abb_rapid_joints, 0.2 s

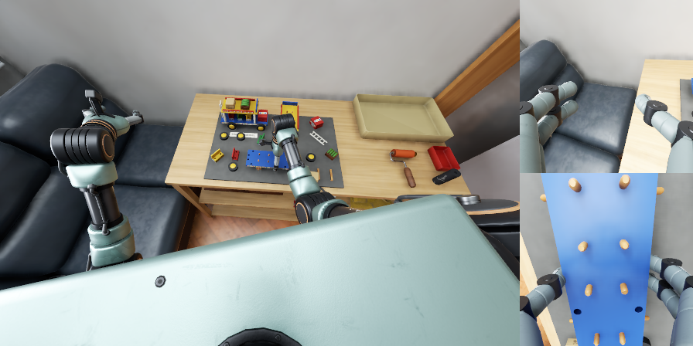R joints 20 -8 78 -6 -98 20, 526 -178 810, 0 2 -100, 95 -31 -1, 82, tips 0 -50 145, 12 49 147, -12 49 147. L joints 10 17 129 1 -76 91, 592 318 1131, 89 16 -44, 5 -96 -27, 64, tips 0 41 146, 12 -40 147, -12 -40 147. Torso joints 770. Base. Camera 116 -13 1512, 45 -10 -89, -21 -98 0
T_ROB_R: MoveAbsJ [20.1,-7.7,77.7,-6.3,-97.8,19.6], vmax, fine, tool0;
T_ROB_R: g_MoveTo 81.6;
T_ROB_R: Set_thumb [0.0,-50.1,145.3];
T_ROB_R: Set_index [11.5,48.6,146.6];
T_ROB_R: Set_middle [-11.5,48.6,146.5];
T_ROB_L: MoveAbsJ [9.9,16.8,129.5,0.5,-76.4,90.8], vmax, fine, tool0;
T_ROB_L: g_MoveTo 63.8;
T_ROB_L: Set_thumb [0.0,41.1,145.5];
T_ROB_L: Set_index [11.5,-39.8,146.5];
T_ROB_L: Set_middle [-11.5,-39.8,146.5];
Set_torso [770.1];
Set_base [0.0,0.0,0.0];

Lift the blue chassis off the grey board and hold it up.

T_ROB_R: MoveAbsJ [23.3,-8.4,78.4,-1.9,-102.5,28.5], vmax, fine, tool0;
T_ROB_R: g_MoveTo 66.6;
T_ROB_R: Set_thumb [0.0,-5.4,134.3];
T_ROB_R: Set_index [11.5,12.6,140.7];
T_ROB_R: Set_middle [-11.5,12.6,140.6];
T_ROB_L: g_MoveTo 64.3;
T_ROB_L: Set_thumb [0.0,41.4,145.6];
T_ROB_L: Set_index [11.5,-40.4,146.5];
T_ROB_L: Set_middle [-11.5,-40.4,146.5];
